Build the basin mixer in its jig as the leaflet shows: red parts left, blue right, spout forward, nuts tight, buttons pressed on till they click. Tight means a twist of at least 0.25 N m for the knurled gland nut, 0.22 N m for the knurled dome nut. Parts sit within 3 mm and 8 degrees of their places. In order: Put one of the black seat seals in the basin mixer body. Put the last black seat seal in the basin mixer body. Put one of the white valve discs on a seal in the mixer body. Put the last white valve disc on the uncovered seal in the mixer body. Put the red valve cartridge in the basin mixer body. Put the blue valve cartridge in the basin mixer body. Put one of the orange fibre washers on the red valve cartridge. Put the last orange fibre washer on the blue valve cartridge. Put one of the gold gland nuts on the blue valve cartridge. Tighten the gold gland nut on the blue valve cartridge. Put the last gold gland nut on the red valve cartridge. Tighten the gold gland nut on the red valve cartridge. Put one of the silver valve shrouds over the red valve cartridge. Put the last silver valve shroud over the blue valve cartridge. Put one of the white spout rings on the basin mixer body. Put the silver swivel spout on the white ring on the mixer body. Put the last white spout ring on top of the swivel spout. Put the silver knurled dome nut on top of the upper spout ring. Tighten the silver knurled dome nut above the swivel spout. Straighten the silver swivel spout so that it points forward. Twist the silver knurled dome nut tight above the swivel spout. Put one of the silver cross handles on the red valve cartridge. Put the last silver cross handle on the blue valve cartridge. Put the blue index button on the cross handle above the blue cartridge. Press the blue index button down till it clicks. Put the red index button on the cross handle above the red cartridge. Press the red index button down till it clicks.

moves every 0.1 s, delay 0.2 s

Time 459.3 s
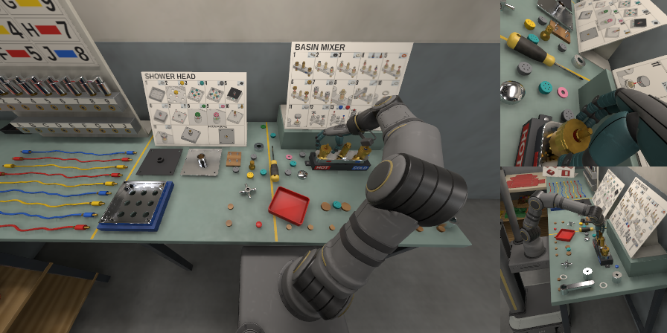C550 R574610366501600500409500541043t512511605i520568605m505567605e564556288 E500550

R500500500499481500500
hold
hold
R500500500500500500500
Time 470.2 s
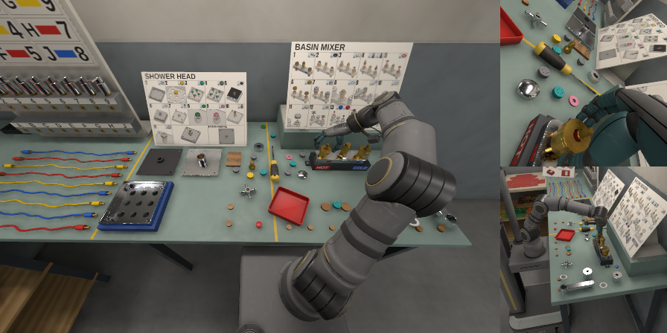C550 R574611366501600500402500521044t513511605i520567605m506567605e568561293 E500550

hold
R500500500
hold
R500500500500501500500t500505500i500496500m500495500
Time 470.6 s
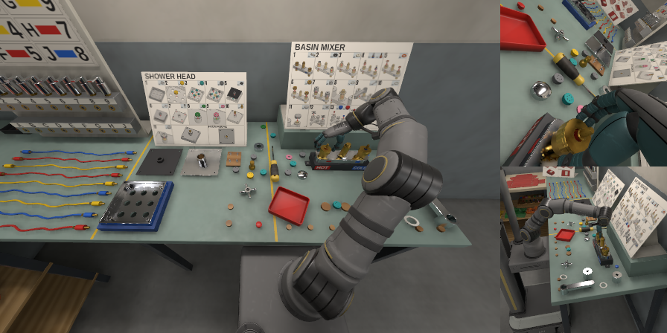C550 R574611365500600500401500511044t513511605i520567605m506567605e569562295 E500550

R500500500500502499500t500506500i500495500
Ri500495500m500495500
R500499500500503500500t500505500i500495500m500495500
R501500500500508500500t500501500i500499500m500499500
R501500500500519500500t501508498i499497499m500497498
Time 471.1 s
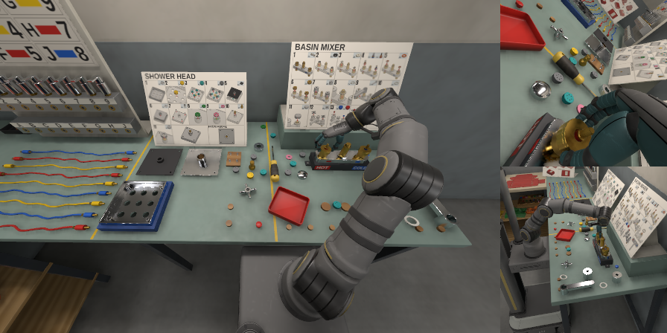C550 R574611365500600500401500513035t512515605i520563605m505562606e568562294 E500550

R501500500500533500500t502517496i499492498m500493497
R500500500500549500500t503524493i499488497m499489496
R500499500500560500500
R500499500500566500500i498488498m499489497
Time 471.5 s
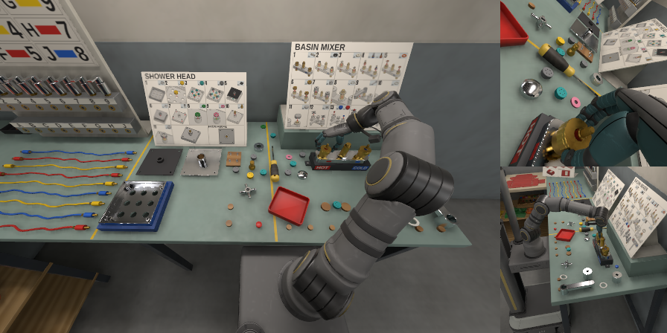C550 R574611366500600500414500551031t512518604i521562605m505561605e564556287 E500550

R500499500500568500500
R500499499500569500500
R500499499501567500500
R500499500501562500500
